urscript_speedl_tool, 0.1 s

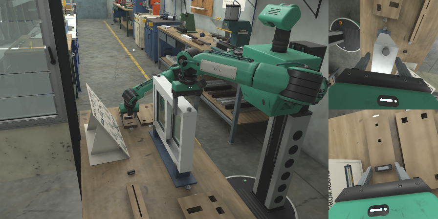R -207 739 1398, -15 86 48, 96 0 30, 67. L 95 442 899, 0 100 0, -96 0 -30, 76. Base. Camera 1577, 1 44 90, 100 -2 0

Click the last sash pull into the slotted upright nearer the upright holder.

speedl(in_tool([0.000, 0.000, 0.000, 0.00, 0.00, 0.00]), a=5) # right
rq_move(163) # right
speedl(in_tool([0.000, 0.000, 0.000, 0.00, 0.00, 0.00]), a=5) # left
rq_move(79) # left
set_base([0.000, 0.000, 0.00])
